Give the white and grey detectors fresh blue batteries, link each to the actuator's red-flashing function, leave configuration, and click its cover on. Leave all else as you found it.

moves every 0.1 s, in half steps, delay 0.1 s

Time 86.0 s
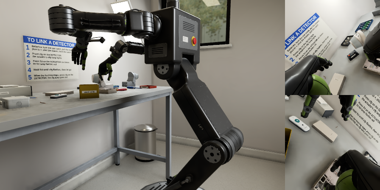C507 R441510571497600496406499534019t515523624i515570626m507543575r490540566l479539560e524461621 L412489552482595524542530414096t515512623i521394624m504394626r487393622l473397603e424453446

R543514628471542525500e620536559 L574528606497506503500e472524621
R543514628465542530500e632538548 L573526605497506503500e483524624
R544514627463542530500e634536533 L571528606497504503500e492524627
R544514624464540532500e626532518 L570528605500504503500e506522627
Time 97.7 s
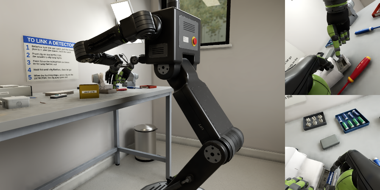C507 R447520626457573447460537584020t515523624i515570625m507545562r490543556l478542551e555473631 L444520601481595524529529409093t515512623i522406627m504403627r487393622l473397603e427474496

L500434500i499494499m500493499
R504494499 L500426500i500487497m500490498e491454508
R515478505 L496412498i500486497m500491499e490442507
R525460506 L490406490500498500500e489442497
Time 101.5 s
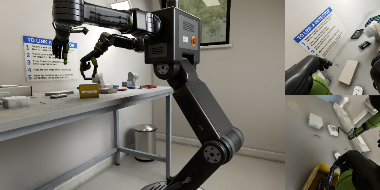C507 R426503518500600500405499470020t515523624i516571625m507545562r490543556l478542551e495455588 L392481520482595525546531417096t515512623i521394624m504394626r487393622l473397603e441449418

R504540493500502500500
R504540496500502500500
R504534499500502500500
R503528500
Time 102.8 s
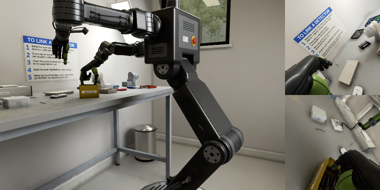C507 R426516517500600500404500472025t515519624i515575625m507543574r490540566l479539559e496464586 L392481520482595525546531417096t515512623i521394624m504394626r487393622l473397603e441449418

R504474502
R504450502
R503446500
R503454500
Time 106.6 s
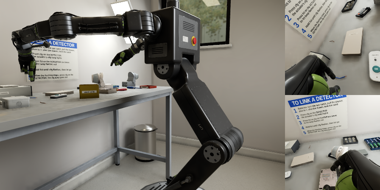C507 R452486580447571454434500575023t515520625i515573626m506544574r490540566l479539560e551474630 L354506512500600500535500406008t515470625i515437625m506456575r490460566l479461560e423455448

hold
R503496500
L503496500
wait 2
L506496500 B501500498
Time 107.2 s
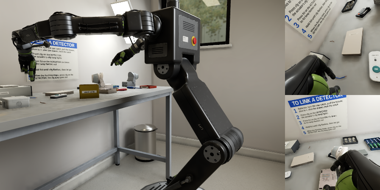C507 R451486580447571454434500575023t515520625i515573626m506544574r490540566l479539560e551474630 L354506512500600500535500406009t515470625i515437625m506456575r490460566l478461559e423455448

B503499490
B507498480
B511498469
B515497459
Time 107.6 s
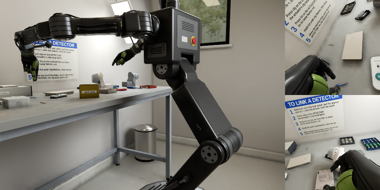C507 R454486587445571457439500579023t515520625i515573626m506544574r490540566l479539560e556474632 L353505524500600500530500405009t515470625i515437625m506456575r490460566l478461559e418455457

B518496450
B521495443
R506498500 B524495436
B525494431
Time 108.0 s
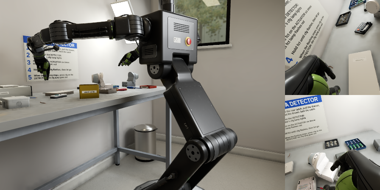C507 R462486606439571465451500587023t515520625i515573626m506544574r490540566l479539560e568474634 L353506559500600500516500401009t515470625i515437625m506456575r490460566l478461559e409455477

L503496500 B526493426
B527493423
B528493421
B528493423
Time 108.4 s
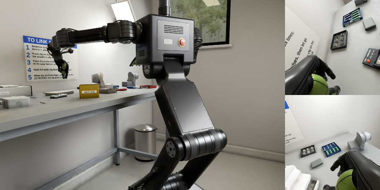C507 R483486635432571482475500597023t515520625i515573626m506544574r490540566l479539560e594474634 L365505618500600500489500401009t515470625i515437625m506456575r490460566l478461559e398455529

B527493425
B526493427
B524494432
B523494438
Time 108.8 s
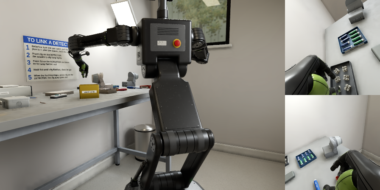C507 R506486655430571498497500600023t515520625i515573626m506544574r490540566l479539560e615474629 L387506664500600500468500405009t515470625i515437625m506456575r490460566l478461559e399455570

B520495444
B517496453
B513497462
B510498472
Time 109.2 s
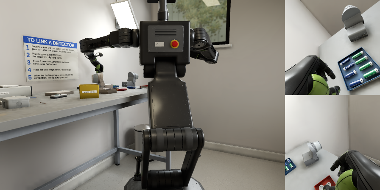C507 R524486665430571508512500599023t515520625i515573626m506544574r490540566l479539560e627474623 L408506692500600500454500411009t515470625i515437625m506456575r490460566l478461559e406455597

B507499482
B503500492
hold
hold
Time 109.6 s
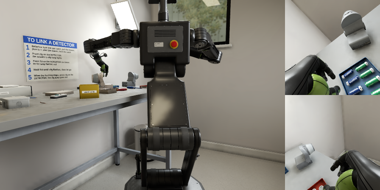C507 R528486667430571511516500599023t515520625i515573626m506544574r490540566l479539560e630474622 L413506698500600500451500413009t515470625i515437625m506456575r490460566l478461559e407455603

hold
hold
hold
hold
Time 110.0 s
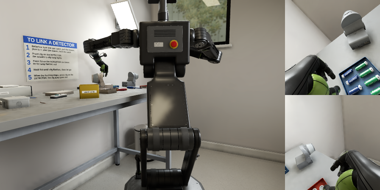C507 R528486666431571511516500599023t515520625i515573626m506544574r490540566l479539560e630474622 L413506697500600500451500413009t515470625i515437625m506456575r490460566l478461559e408455603

hold
hold
R508498500501502501500 L506512503
R513500502 L510528507500502500500
R510500502500502500500 L514532509
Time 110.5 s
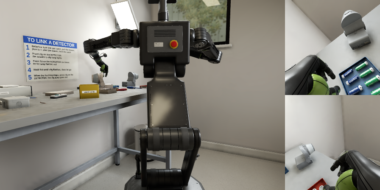C507 R528486666430571511516500599023t515520625i515573626m506544574r490540566l479539560e630474621 L413507698500600500451500413009t515470625i515437625m506456575r490460566l478461559e408456603

L511526509
L506514503
hold
hold
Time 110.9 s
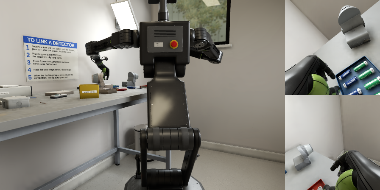C507 R529486667431571512517500599023t515520625i515573626m506544574r490540566l479539560e631474621 L415513700500600500450500413009t515470625i515437625m506456575r490460566l478461559e410458606

hold
L514510492
L527524485500498500500
L524532485501496501500
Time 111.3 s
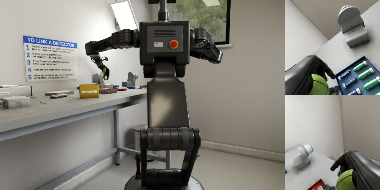C507 R529486667431571512517500599023t515520625i515573626m506544574r490540566l479539560e631474621 L416514699500600500450500413009t515470625i515437625m506456575r490460566l478461559e409459605

L517532489
L510528493500498500500
L506524497
L503512497
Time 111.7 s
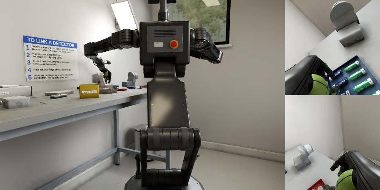C507 R529486667431571512517500599023t515520625i515573626m506544574r490540566l479539560e631474621 L419522697500600500452500412009t515470625i515437625m506456575r490460566l478461559e408462603

L503502497
hold
hold
L501498499
L501504499
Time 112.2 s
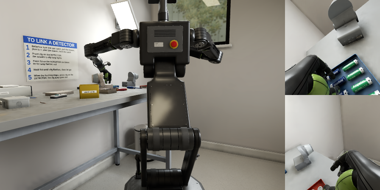C507 R529486667431571512517500599023t515520625i515573626m506544574r490540566l479539560e631474621 L419524697500600500452500412009t515470625i515437625m506456575r490460566l478461559e408462603

L503508497
L503508497
L501506499
L501504499
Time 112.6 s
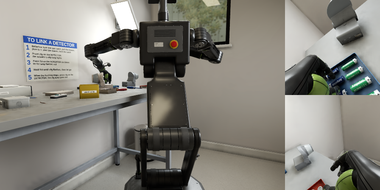C507 R529486667431571512517500599023t515520625i515573626m506544574r490540566l479539560e631474621 L419526697500600500452500412009t515470625i515437625m506456575r490460566l478461559e409463603

L501502499
L501502499
hold
L503502497
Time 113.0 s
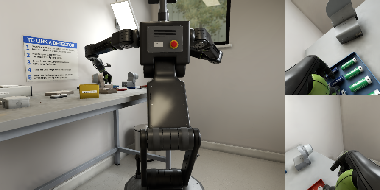C507 R529486667431571512517500599023t515520625i515573626m506544574r490540566l479539560e631474621 L419527697500600500452500412009t515470625i515437625m506456575r490460566l478461559e409464603

L503502497
L503502497
L501500499
L501502499
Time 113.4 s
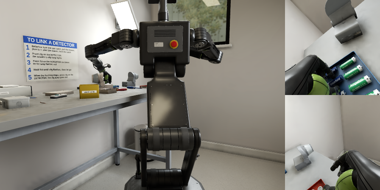C507 R529486667431571512517500599023t515520625i515573626m506544574r490540566l479539560e631474621 L419528697500600500452500412009t515470625i515437625m506456575r490460566l478461559e409464603

L503502497
L503496497
hold
hold
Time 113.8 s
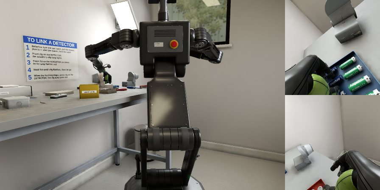C507 R529486667431571512517500599023t515520625i515573626m506544574r490540566l479539560e631474621 L419528697500600500452500412009t515470625i515437625m506456575r490460566l478461559e409464603

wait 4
L500496497t500494500i500505500
hold
Lt501494500i501506500
L503496497t500498499i500502499
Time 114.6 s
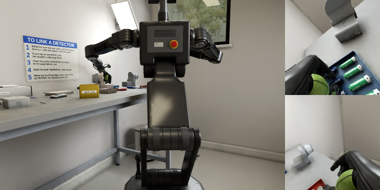C507 R529486667431571512517500599023t515520625i515573626m506544574r490540566l479539560e631474621 L419528697500600500452500412003t515466625i515440626m506456575r490460566l478461559e409464603

Lt501492497i501508497m500500498r500500499
Lt501486495i502514495m500500497r500500497l501500497
Lt502482494i503517494m500500497
L501492499t502483494m500500497r500500497
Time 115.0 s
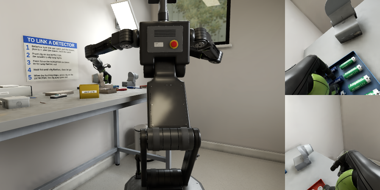C507 R529486667431571512517500599023t515520625i515573626m506544574r490540566l479539560e631474621 L419528697500600500452500412002t515465624i516441625m506456573r490460565l478461559e409464603

L501486499m500500497r500500497l501499498
L503476497m500500497l501499498
L503466497m500500497r500500497l500500498
L501460499m500500497l500500498
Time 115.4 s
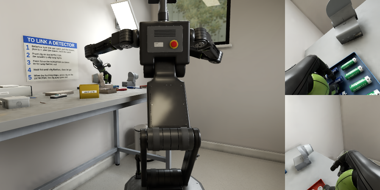C507 R529486667431571512517500599023t515520625i515573626m506544574r490540566l479539560e631474621 L419526697500600500452500412001t515465624i516442625m506456569r490460561l479460555e409463603

L503460497m500500497r500499497l500500498
L503476497
Lm500500497l500499498
hold
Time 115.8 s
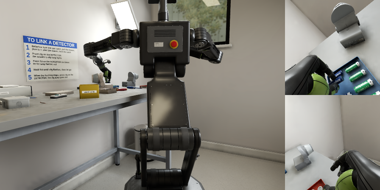C507 R529486667431571512517500599023t515520625i515573626m506544574r490540566l479539560e631474621 L419519697500600500452500412001t515465624i516442625m507456566r490460558l479460553e408461602

Lm500499498r499499499
hold
L503496497
R499498499 L511488495500496500500m500500499r500499499l500499499
R492498500 L526474492500486500500
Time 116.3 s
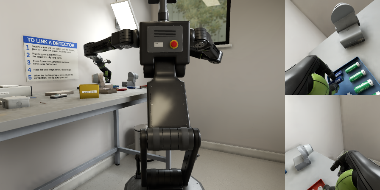C507 R529486667431571512517500599023t515520625i515573626m506544574r490540566l479539560e630474621 L420518697500600500453500412001t515465624i516442625m507455563r490458557l478459551e407460602

R490498498500498500500 L547468485499474501500
L570472477497462500500
L584476475496456498500
L592476475496450498500
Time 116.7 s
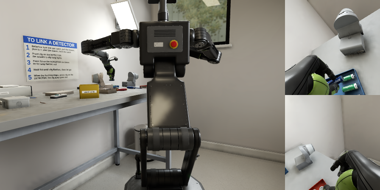C507 R527486667431571511516500599023t515520625i515573626m506544574r490540566l479539560e629474622 L433513693500600498477498403001t515465624i516442625m507455563r490458556l478458551e405456598

L597476474497446500500
R501498499 L598476472497444500500
L605474471496438498500
L612472470496434498500
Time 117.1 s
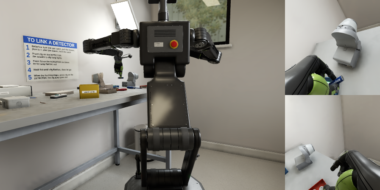C507 R527486667430571511516500599023t515520625i515573626m506544574r490540566l479539560e629474622 L452508687501600496514496401001t515465624i516442625m507455563r490458556l478458551e407455601

L614472468494436497500e569496586
L610472470492438494500e575488584
L598474472486442488500e575496572
L585478476482450478500e567504555
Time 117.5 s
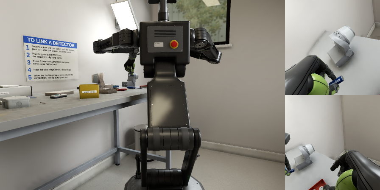C507 R528486667430571511516500599023t515520625i515573626m506544574r490540566l479539560e629474622 L478502680509599492562488422001t515465624i516442625m507455563r490458556l478458551e424454622

L575482478477456467500e547510535
L564484480475462460500e526510519
L557488481476466454500
L551486481474468450500
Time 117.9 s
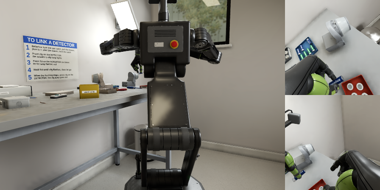C507 R528487667430571511516500599023t515520625i515573626m506544574r490540566l479539560e629474622 L493499675536592483574461445001t515465624i516442625m507455563r490458556l478458551e430456626

L551488481474470447500
L553490483474470450500
L553490483474470450500
L550492483477472453500
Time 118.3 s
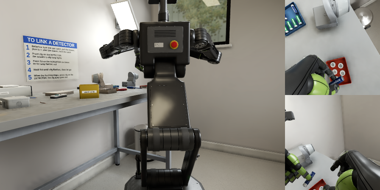C507 R527486667430571511516500599023t515520625i515573626m506544574r490540566l479539560e629474622 L506496671572567479561426473001t515465624i516442625m507455563r490458556l478458551e430462625

L541494482480476459500
L529494486485482470500e499536487
L513496493
hold
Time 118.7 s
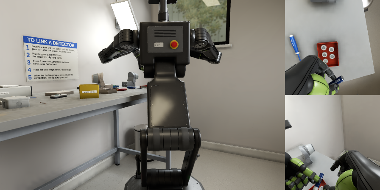C507 R527486667430571511516500599023t515520625i515573626m506544574r490540566l479539560e629474622 L514494669589542485542409493001t515465624i516442625m507455563r490458556l478458551e429470622

hold
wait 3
R499498499 L499500499
hold
Lt504484494r500499500
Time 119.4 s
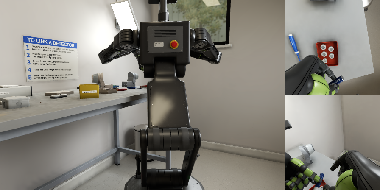C507 R527486667430571511516500599023t515520625i515573626m506544574r490540566l479539560e629474622 L514494669589542485542409493001t515465624i516442625m507455563r490458556l478458551e429471622

L500498497
hold
R497498497t500499500i499501500 L500498497
R485500495 Lt501484494i503517493
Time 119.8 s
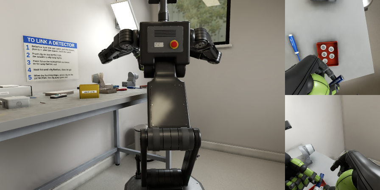C507 R527486667430571511516500599023t515520625i515573626m506544574r490540566l479539560e629474622 L514494669589543485542409493001t517464624i516442625m507455563r490457556l478458551e429471622

R472504494i500501500
R465506492
R463508494501498501500
R472512497
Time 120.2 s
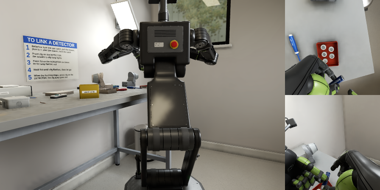C507 R520488666430571511516500599024t515520625i515574626m506544574r490540566l479539560e622477625 L514495669589542485542409493001t516465624i517442625m507455563r490457556l478458551e429471622

R484512498
R493508498
hold
hold
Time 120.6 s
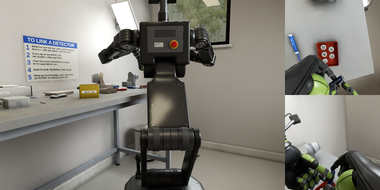C507 R517490667430571511515500599024t515520625i515574626m506544574r490540566l479539560e620478626 L514495669589542485542409493001t516465624i517442625m507455563r490457556l478458551e429471622

hold
R500498497
R499502499
R499506499
R500506500
R500506500
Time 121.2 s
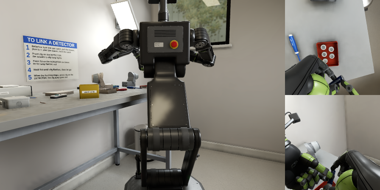C507 R517491667430570511515500599024t515520625i515574626m506544574r490540566l479539560e620479626 L514495669589543485542409493001t516464624i517442625m507455563r490457556l478458551e429471622

R500508500
R497508500
R500496497
Ri499501499 Lt499485495
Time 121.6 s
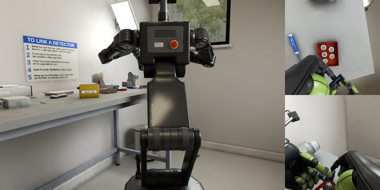C507 R517493667430570511515500599025t515519625i515574626m506544574r490540566l479539560e620480625 L514495669589543485542410493001t518464624i516441626m507455563r490457556l478458551e429471622

Ri499501499
hold
hold
hold
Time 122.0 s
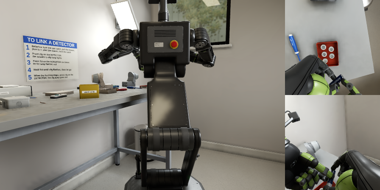C507 R517492667430571511515500599025t515519625i515574625m506544574r490540566l479539560e620480626 L514495669589542485542409493001t517464624i516441625m507455563r490457556l478458551e429471622

Ri500500501
hold
R503500497t500506500
Ri500501500
Rt500501500i500498500
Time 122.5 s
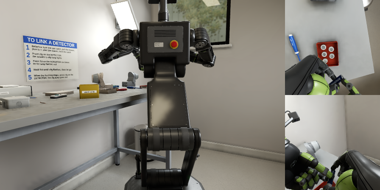C507 R517492667430571511515500599024t515520625i515575626m507544574r490540566l479539560e620480625 L514495669589542485542409493001t516464624i517442625m507455563r490457556l478458551e429471622

Rt500504499i501493499m500500499l500500499 L500498497
R500500497t500507498i501491498m500500497r500500497l501500497
R500500497
Ri500492499m500500497r500500497l501501497
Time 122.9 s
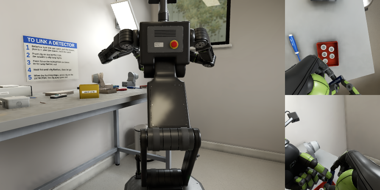C507 R517492667430571511515500599019t515524624i515572625m507544573r490540565l479539559e620480625 L514495669589543485542409493001t515464624i517441625m507455563r490457556l478458551e429471622

R500500497t500506499m500500497r500500497l501500497
Rt500507498i501490498m500500497l500500498
Rm500500497r500500497l500500498
Rm500500497r500500497l500500498
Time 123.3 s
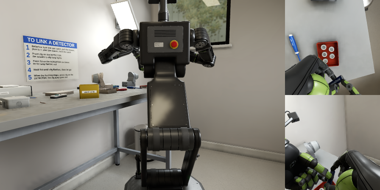C507 R517492667430570511515500599019t516525624i515572625m507544569r490540561l479539555e620480625 L514495669589543485542410493001t515464624i516441625m507455563r490457556l478458551e429471622

Rt500507499m500500497l500501498
Rm500500497r500501498l500501498
Rm500500497
hold
Rm500501499r499501499l500501499
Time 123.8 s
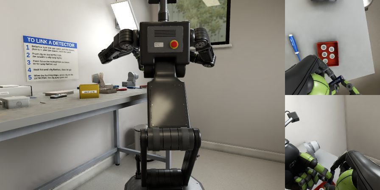C507 R517492667430570511515500599019t516524624i515572625m507544563r490541557l478541552e620480625 L514495669589543485542409493001t515464624i516441625m507455563r490457556l478458551e429471622

hold
Lt501490497i501512496
Rr500501499 Lt500498499i500503499
Lt500502500i500499500
Lt500504500i500497500
Ri500492499r500501499 Lt500506500i500496499m500500501r500500501l500500501
Rt500504499i500495499r500501500 Li500496499m500501505r500503503l500502504
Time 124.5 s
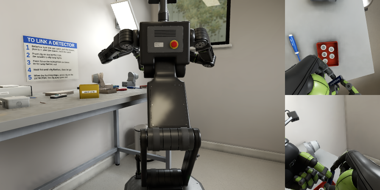C507 R517493667430571511515500599019t515524624i515572625m507545563r490542556l478541551e620480625 L514495669589542485542409493006t515467624i516437626m507455563r490457556l478458551e429471622

Rt500502500i500497500m500500502r500500501l501500501 Lt500504500m500501504r500502506l501503504
Rm500500503r500499503l501499502 Li499499500m500501507r500501504l501501503
Rm500499503 L494496500r500500503l500500502
Rr500499502l500499502 L474488502m500499504r500500502l500500502
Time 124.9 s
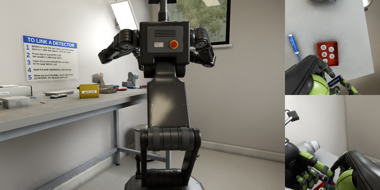C507 R517493667430571511515500599020t515523625i515571625m507544566r490542558l479541553e620480625 L514494669589542485542409493011t515471624i515434625m507457570r490459561l478460555e429471622

Rm500500502 L455480508504504507500i500499500m499500504r500501505l501501505
Rm500500501r500500501 L445484512509512521500t501495499i501504499m499500503r500500503l501501503
R506498497 L443492516516520534500t501500500i500501500r500500503l501500502
R523498495 L447498520523526544500t501495499i501506499m500500499r500500499
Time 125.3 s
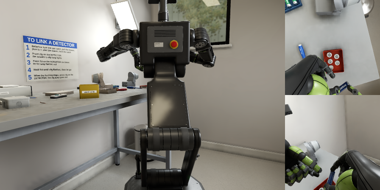C507 R517493667430571511515500599019t515523625i515571625m507544567r490541560l478540554e620480625 L504492671583553482551415485009t515469623i516436625m506457573r490460565l479461559e427468621

R544496491 L453502520524530549500t501490497i501511497m500500497r500500497l500500498
R560490490 L457504519524530551500t501486496i502515495l500500497
R564488489 L456506517526530550500t499505501i499495501m500500502r500500502l500500501
R555488488 L456508517524530549500t499503502i499497502m500500502r500500502l500500501
